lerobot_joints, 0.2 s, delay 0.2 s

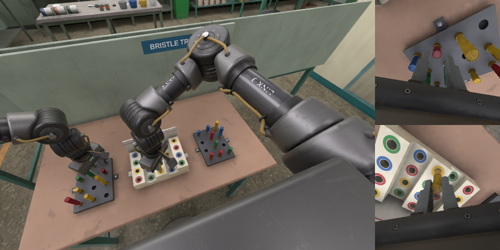R joints 95 -4 -114 109 -65 -3 154, 387 2 125, 0 0 -100, -74 67 0, 16. L joints 93 31 -122 106 -60 -6 -147, 480 243 81, 0 0 -100, -77 64 0, 27. Torso joints 821. Base. Camera 121 -25 690, 58 -21 -79, -34 -94 0
{"right_j1.pos": 95.3, "right_j2.pos": -4.4, "right_j3.pos": -113.8, "right_j4.pos": 109.3, "right_j5.pos": -65.2, "right_j6.pos": -2.9, "right_j7.pos": 153.9, "right_grip.pos": 14, "left_j1.pos": 92.8, "left_j2.pos": 30.7, "left_j3.pos": -122.0, "left_j4.pos": 105.7, "left_j5.pos": -59.9, "left_j6.pos": -5.7, "left_j7.pos": -147.0, "left_grip.pos": 25, "t1.pos": 821.2, "forward.pos": 0.0, "left.pos": 0.0, "turn_left.pos": 0.0}

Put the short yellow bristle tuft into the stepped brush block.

{"right_j1.pos": 93.3, "right_j2.pos": -4.7, "right_j3.pos": -115.0, "right_j4.pos": 107.5, "right_j5.pos": -64.6, "right_j6.pos": -4.4, "right_j7.pos": 152.5, "right_grip.pos": 0, "left_j1.pos": 92.7, "left_j2.pos": 30.7, "left_j3.pos": -122.0, "left_j4.pos": 105.5, "left_j5.pos": -59.9, "left_j6.pos": -5.6, "left_j7.pos": -147.1, "left_grip.pos": 25, "t1.pos": 821.1, "forward.pos": -0.1, "left.pos": 0.0, "turn_left.pos": 0.0}
